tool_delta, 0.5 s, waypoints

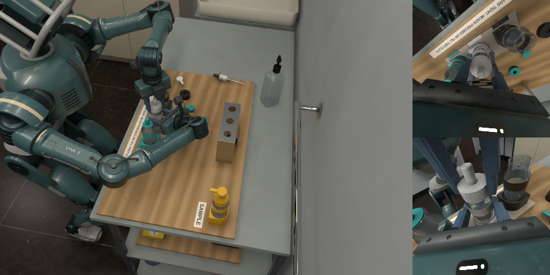R -154 901 833, -75 35 56, 60 1 80, 48. L -152 847 832, -1 100 0, 82 1 57, 44. Base. Camera 1004, 3 78 63, 100 -3 0

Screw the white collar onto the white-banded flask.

R500499500502500499490 L500501500500500501491 B500500500
